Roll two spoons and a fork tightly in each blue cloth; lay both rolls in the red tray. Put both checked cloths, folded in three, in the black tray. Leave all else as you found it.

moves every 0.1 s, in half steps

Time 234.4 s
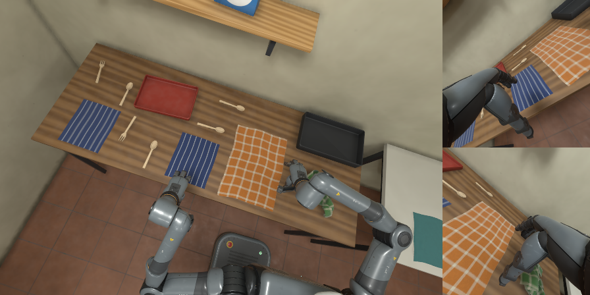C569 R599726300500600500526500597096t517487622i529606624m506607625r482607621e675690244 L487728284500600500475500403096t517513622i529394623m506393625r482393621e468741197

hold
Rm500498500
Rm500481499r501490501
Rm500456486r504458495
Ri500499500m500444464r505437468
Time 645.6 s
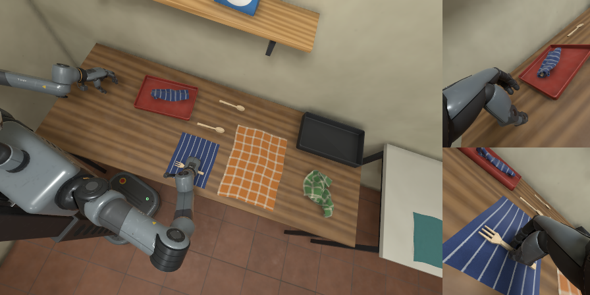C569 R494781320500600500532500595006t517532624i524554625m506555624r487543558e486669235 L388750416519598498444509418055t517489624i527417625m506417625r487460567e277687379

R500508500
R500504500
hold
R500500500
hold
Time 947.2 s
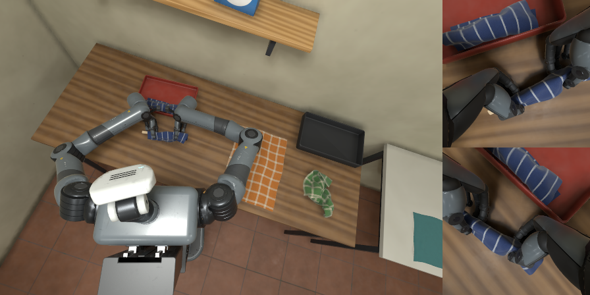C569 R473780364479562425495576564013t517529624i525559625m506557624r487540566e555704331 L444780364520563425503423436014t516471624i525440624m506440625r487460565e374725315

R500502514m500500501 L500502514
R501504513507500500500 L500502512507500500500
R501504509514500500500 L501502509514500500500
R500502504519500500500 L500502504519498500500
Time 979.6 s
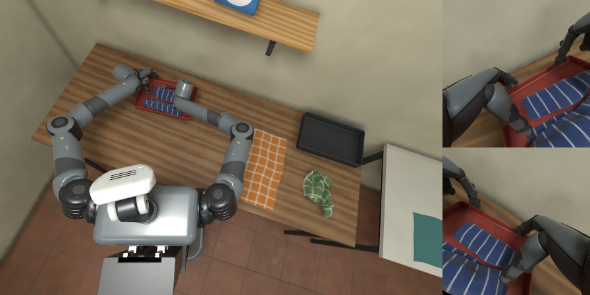C569 R475765422478598499522506597096t517489623i529601625m506605625r487540567e546700336 L436765433520598493475498403096t517511622i529397624m506395625r487460567e381700332

R488500503488502503500 L521500496482498504500
R488502503488502503500 L520500497483498506500
R489502505488502503500 L520502497484500505500
R489504502489500502500 L520506495486500504500
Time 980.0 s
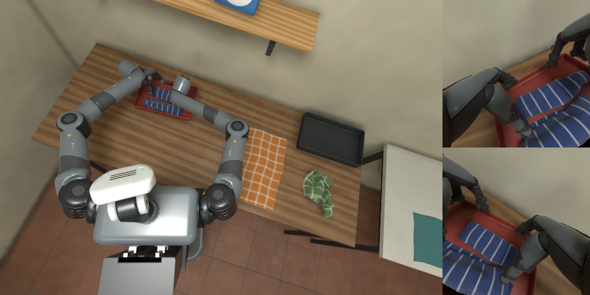C569 R473766423476597491523515596096t517489623i529601625m506605625r487540567e541700337 L439765432517597482477487404096t516511622i529395624m506395625r487460567e388699336

R488508500489500502500 L519508493488500503500
R490512499489500502500 L516512492490500504500
R492512498489500502500 L515514493489500502500
R494512499491500501500 L512514493489500502500
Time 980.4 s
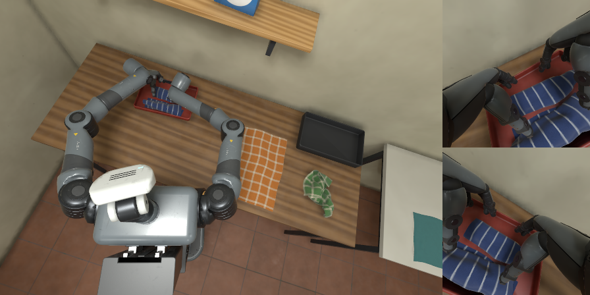C569 R470768422475595482522524595096t517489623i529601625m506605625r487540567e536700338 L443768430516595473477477405096t516511622i529395624m506395625r487460567e395699338

R494510499492500503500 L512510493492500503500
R497508499 L508508495495500503500
R496504498498500501500 L505504497496500500500
R499502498497500499500
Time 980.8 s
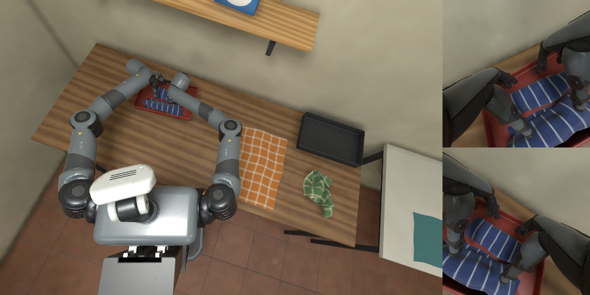C569 R469770422474594479522527594096t517489623i529601625m506605625r487540567e534701338 L444770429514594469478473406096t516511622i529395624m506395625r487460567e399700339

L502500499
R500500500500500500500
L500500500
hold
hold
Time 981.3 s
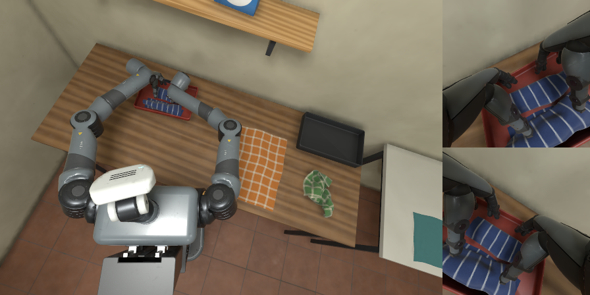C569 R470770422474594479522527594096t517489623i529601625m506605625r487540567e533701338 L445770429515594469477473407096t516511622i529395624m506395625r487460567e399700339

R500502500 L500502500
R500506500 L500506500
R500512500 L500512500
R500514500 L500514500
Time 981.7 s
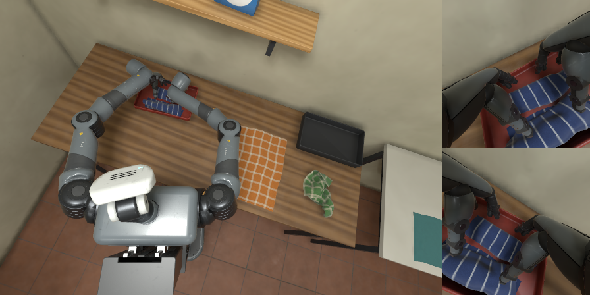C569 R469771422474594479522527594096t517489623i529601625m506605625r487540567e533702338 L445772429515594469477473407096t516511622i529395624m506395625r487460567e400701339

R500514500 L500516500
R500514500 L500516500
R499516498 L500514500
R499516498 L502514499
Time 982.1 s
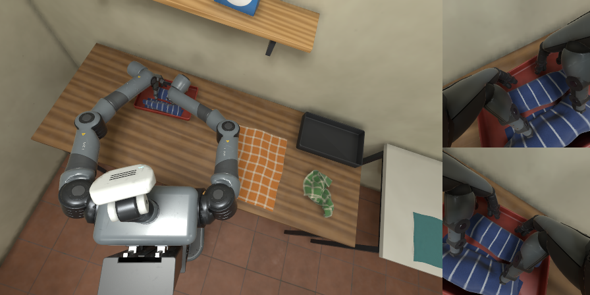C569 R469775422474594479522528594096t517489623i529601625m506605625r487540567e532704338 L445775429515594469477473407096t516511622i529395624m506395625r487460567e401702339

R500512500 L499514498
R501510502 L499512498
R500508500 L500508500
R499506498
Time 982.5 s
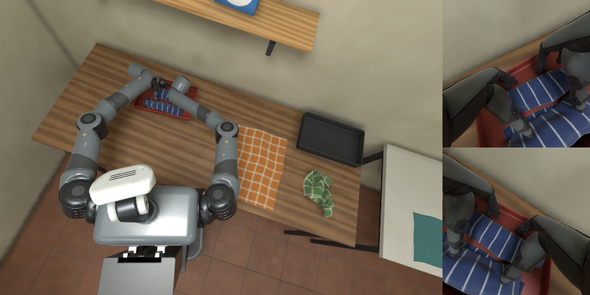C569 R469777422474594479522527594096t517489623i529601625m506605625r487540567e531705338 L444777429515594469477473406096t516511622i529395624m506396624r487460567e402703338

L502504499
hold
Rm500499500
hold
hold
Rm500499500 Lm500498500
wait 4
R500500500
R500498500 L499500498m500497500
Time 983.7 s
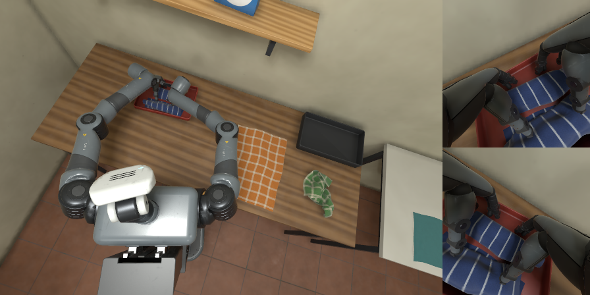C569 R469777422474594479522527594096t517489622i529601625m506606624r487540567e531705338 L445777429514594470478473406096t517511622i529395624m506396624r487460567e402703338

R502496499e503490505 L500498496
R501494497 L499496494
R499494494 L496496490e481488500
R496496490 L495498489m500501500e480490498
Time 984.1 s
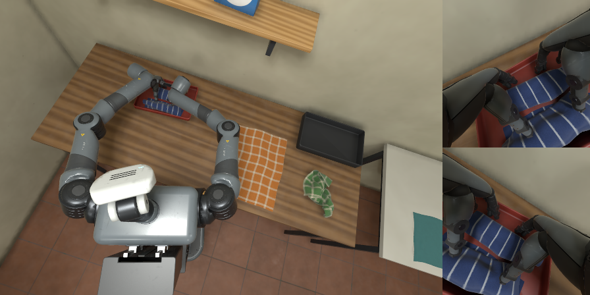C569 R469776421474594479522527594096t517489622i529601625m506605624r487540567e532703338 L444776428514594469477473406096t516512622i529395624m506393624r487460567e399702338

R496500490 L498498489
R499500491 L498500489m500502500
R499500491 L498500489
R499500491 L496500490
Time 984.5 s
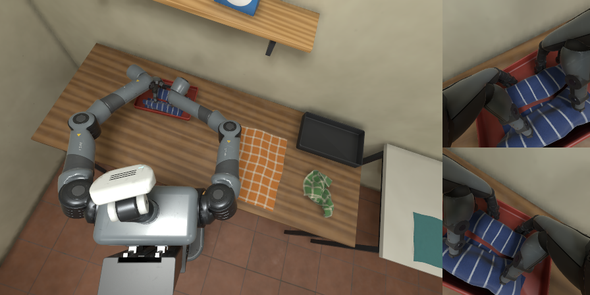C569 R469776419474594479522527594096t517489622i529601625m506605624r487540567e534703338 L444776426514594469477473407096t516512622i529395624m506395624r487460567e395702337

R496500490 L498498489
R496498490 L497498488
R496500490 L495500489
R496500490 L496500490
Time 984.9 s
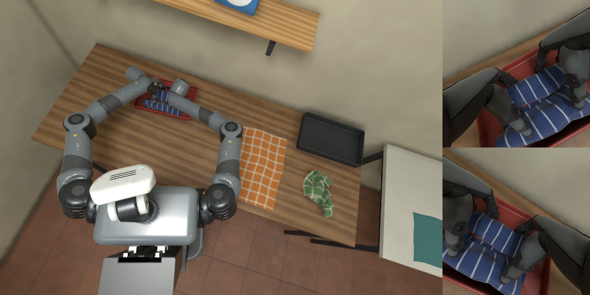C569 R468776417474594479522527594096t517489622i529601625m506605624r487540567e535704337 L443776423515594469477473406096t516512622i529395624m506395624r487460567e392702336

R499500491 L496500490
R499500491 L498500489
R498500489 L497500488
R498500489 L498500489
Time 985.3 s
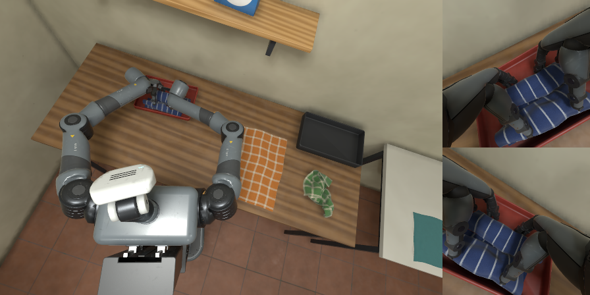C569 R468776415474594479522527594096t517489622i529601625m506605624r487540567e537704337 L442776421514594469477473407096t516512622i529395624m506395624r487460567e389702335

R497500492 L498500489
R499500494 L497500492
R500500496 L497500495
R500500496
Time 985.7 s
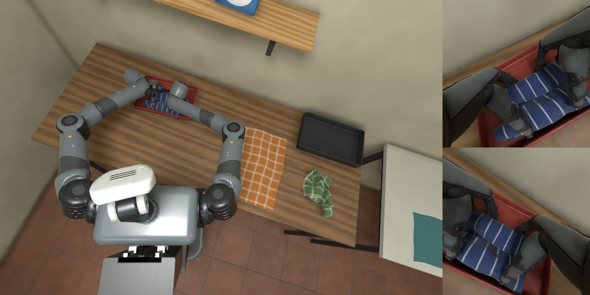C569 R467776414474594479522527594096t517489622i529601625m506605624r487540567e538704337 L442776420515594469477473407096t516512622i529395624m506395624r487460567e387702335

L501498497
hold
hold
hold
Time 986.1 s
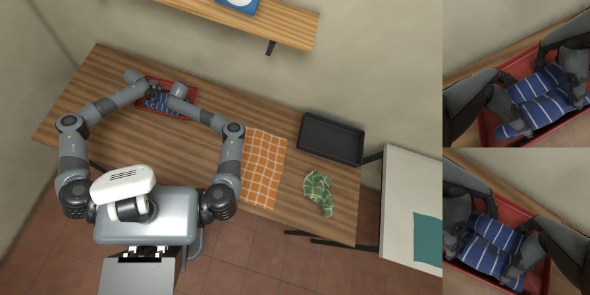C569 R467776414474594479522527594096t517489622i529601625m506605624r487540567e538704337 L442776419515594469477473407096t516512622i529395624m506395624r487460567e386701335

R500498504 L502500503
R503496508 L503498508
R501494509 L504494510
R503492508 L501492509
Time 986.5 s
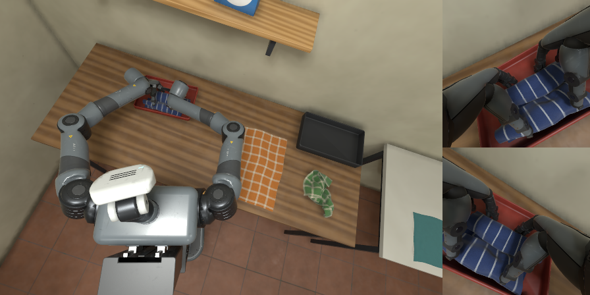C569 R468776415474594479522527594096t517489622i529601625m506605624r487540567e537704337 L442776420515594469477473407096t516512622i529395624m506395624r487460567e388701335

R501484506 L501484506
R501474502 L502474503
R500462500 L501462502
R502454496 L498456497501500502500
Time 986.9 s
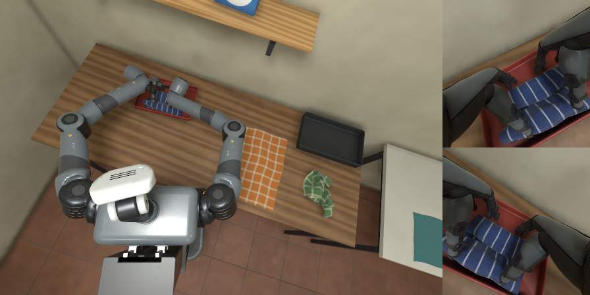C569 R468770416474594479522527594096t517489622i529601625m506605624r487540567e538701337 L443771422515594469477473407096t516512622i529395624m506395624r487460567e388699336

R510454482506498499500 L493456481506498501500
R516462469511496498500e553478491 L488462465509498499500
R514478473508496497500 L489478471
L497492488502500499500
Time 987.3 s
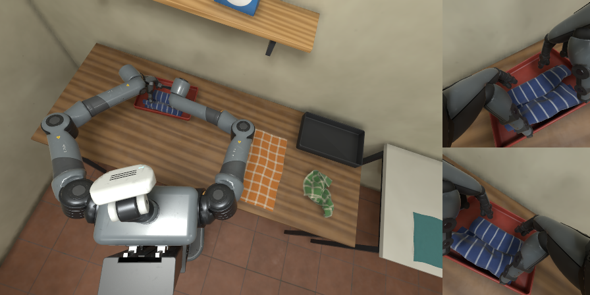C569 R470762411475595484521522595096t517489622i529601625m506605624r487540567e546697336 L441763417515595474478477405096t516512622i529395624m506395624r487460567e378696332

hold
L500504504500500500500
hold
hold
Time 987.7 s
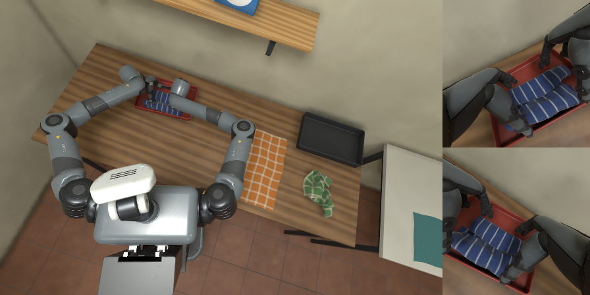C569 R470763412475595483520522595096t517489622i529601625m506605624r487540567e546697336 L441763417515595474478477405096t516512622i529395624m506395624r487460567e378696332

hold
hold
R512490478508498497500t500509501i500496500m500494500 L490490476507498500500t500495501i499509501m500506500e464484480
R524480455514494496500t500515501i499491500m500489500 L481482451513496499500t500489501i499514501m500512500
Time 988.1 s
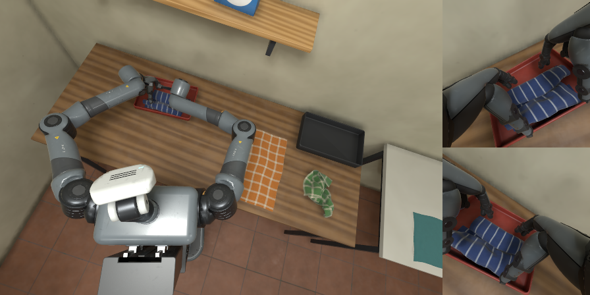C569 R471762410476596485520520596095t517491623i528600625m506604624r487540567e548697335 L440762416515596476479479405096t517510623i529397624m506396624r487460567e375695330

R529474440517494497500t500515501i499491499m500488500 L477476437515496498500i499513500m500512500
R528472438518494496500t500511500m500488500 L479474435515496498500t500488500i499511500m500512500
R528474443518492496500t500511500i500495499m500488500 L479476440516496499500t500488500i499511500m500512500
R528478447516492495500t500506500i499490500m500488500 L480480442515498498500t500487500i499505500m500512500
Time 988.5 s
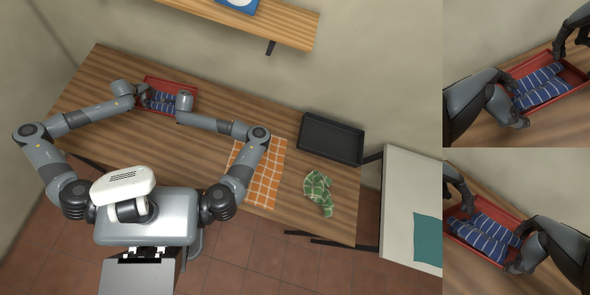C569 R477756398480598498515506599065t517508624i528590625m506588624r487540567e562695329 L435757403516598488482491402066t517496624i527414625m506412624r487460567e361692319

R528478447516494495500t500505500i499494500m500495500 L480480442515498498500t500494500i500505500m500505500
R527476445516494495500t500503500i500496500m500496500e547484466 L478478441515496498500t500496500i500503500m500504500
R528478443514492496500t500499500m500499500e544480465 L479478440515496498500t500499500i500502500m500501500
R531482443512492497500t500502500i500498500m500497500r500500498 L482478441515496498500t500496500i500502500m500503500r500500498
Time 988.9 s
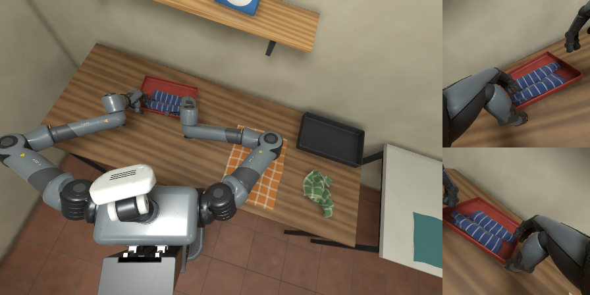C569 R483751386483598508510493599053t517512624i527583625m506581625r487540567e572692321 L431752390518598501484504401053t517488624i527419625m506419625r487460567e351689306

R535490446510494496500t500501500m500499500r500499500 L492484441512494500500t501500500i500501500m500501500r500499500
R537494449505496497500t500502500i500499500m500499500r500499500 L505490440508492502500t500496500i500503500m500502500r500500499
R537496449503496498500t500504500i500498500m500498500r500500499 L513494438507492503500t500499500i500500499m500499500r500500501
R537496449503494498500t500501500i500499500m500499500r500501500 L515494441506492501500i500499500m500499500
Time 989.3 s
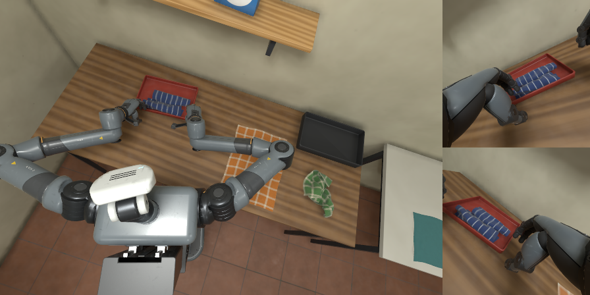C569 R491749375485598513506487599050t517514624i527581625m506579625r487540566e581690312 L431750377517598509489511401048t517486624i526421625m506420625r487460566e346688297

R527498460503496498500i500499500m500501500 L512496455506492501500t500501500i500499500m500499500e495498489
R516498473502498499500 L510498470
R513500483502498499500t500499500m500501500r500500501 L506498480501496502500
R508500483 L506500482
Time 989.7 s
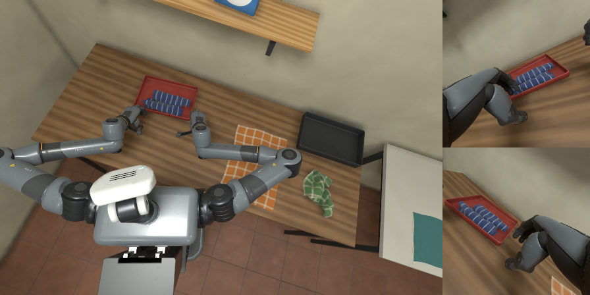C569 R495749368485598515504485599050t517514624i527581625m506580625r487541566e586688305 L433749370516598513493514401050t517486624i527420625m506419625r487460567e346688296

R507500481502496499500e512548469 L506500480500498500500e500530488
R502498480502494499500e508604453 L522498475503502501500e502576485
R490498480502492499500e489648448 L552494475507510500500e528656480
R493496485e466668434 L540490485507508500500e560718449
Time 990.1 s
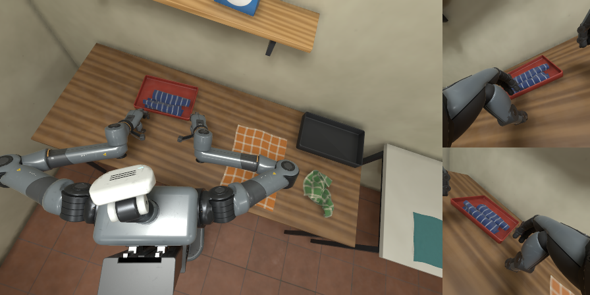C569 R495748364485598516499484599050t517514624i527581625m506580625r487541567e587707296 L439748365516597515491517402050t517486624i527420625m506419625r487460567e347705293

R523498495502504499500e451666410 L477498493500490500500e587720401
R532502494e446632413 L453506492498484501500e585654405
R520502487e443598432 L474504485499490503500e566590440
R513500487502502499500e438580442 L499500487501496502500e557560467
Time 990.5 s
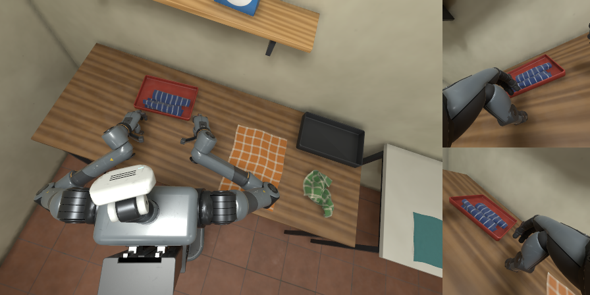C569 R499748362485598516500484599050t517514624i527581625m506580625r487541567e576735280 L435748363516598516497516401050t517487624i527420625m506419625r487460567e363739276

R510500489503500498500e412588434 L507500489503496501500e577566461
R511500488e381592426 L506498487e604574452
R511500488e405562446 L502498487501498502500e583550463
Re457522477 Le535518485
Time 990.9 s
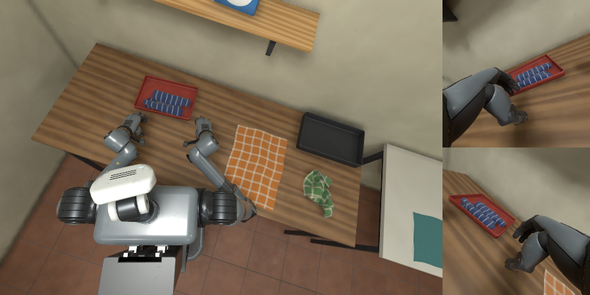C569 R502748359486597517500482598050t517514624i527581625m506580625r487541567e556752266 L436748360515597517499517402050t517487624i527420625m506419625r487460567e381752267

hold
hold
R498500501500502500500
hold
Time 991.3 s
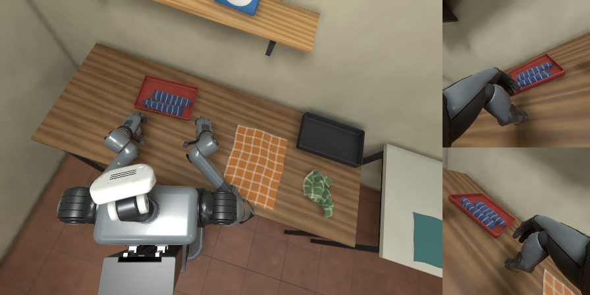C569 R502748359486597518501482598050t517514624i527581625m506580625r487541567e555753265 L436748360514597517499517402050t517487624i527420625m506419625r487460567e382753267

R499498498500500500500 B500500502
R500500500 B498500508
B495500520
Re489506497 Le557524481 B491500533
